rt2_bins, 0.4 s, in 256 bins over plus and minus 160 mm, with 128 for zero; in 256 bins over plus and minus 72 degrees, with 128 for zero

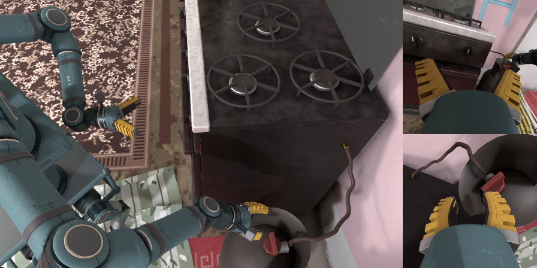R 395 -713 691, 60 -55 -58, -80 -33 -50, 47. L 384 -243 795, 70 -71 0, -71 -70 7, 87. Camera 84 -780 1551, 41 38 -83, 66 -75 -1

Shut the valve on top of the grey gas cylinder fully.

0 103 153 168 119 138 146 1 128 128 128 128 128 128 0
